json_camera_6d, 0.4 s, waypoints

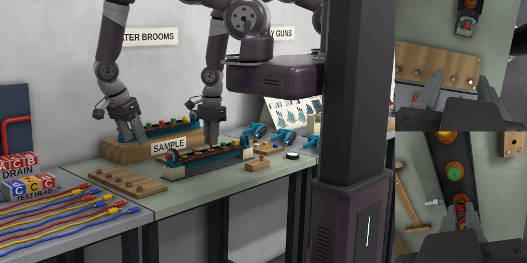R 46 31 1629, -1 97 23, 68 18 -71, 17. L -185 19 1408, 30 85 43, 69 12 -71, 60. Base. Camera 1298, 0 -97 -23
{"right": {"position": [0.046, 0.031, 1.629], "rotation": [0.730, -0.151, 0.667, 0.684, 0.177, -0.708], "gripper": 0.017}, "left": {"position": [-0.185, 0.019, 1.408], "rotation": [0.655, -0.514, 0.554, 0.693, 0.117, -0.712], "gripper": 0.060}, "base": [0.000, 0.000, 0.000]}

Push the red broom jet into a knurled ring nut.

{"right": {"position": [0.046, 0.038, 1.632], "rotation": [0.729, -0.152, 0.667, 0.684, 0.176, -0.708], "gripper": 0.000}, "left": {"position": [-0.185, 0.019, 1.407], "rotation": [0.655, -0.513, 0.554, 0.693, 0.116, -0.712], "gripper": 0.060}, "base": [0.000, 0.000, 0.000]}
